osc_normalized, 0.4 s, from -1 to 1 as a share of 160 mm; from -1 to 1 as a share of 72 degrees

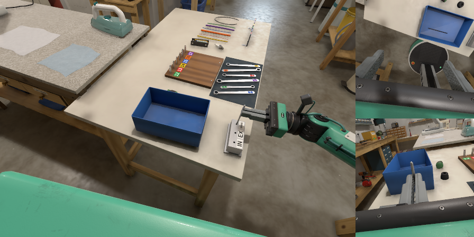R 541 -119 916, 7 100 0, 100 -7 0, 3. L 510 290 1256, 0 0 -100, 0 -100 0, 110. Camera 128 17 1358, 60 14 -79, 22 -97 0

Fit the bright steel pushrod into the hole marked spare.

[-0.002, 0.003, -0.061, 0.000, 0.000, 0.000, 0.99, 0.000, 0.000, 0.000, 0.000, 0.000, 0.000, -1.00]
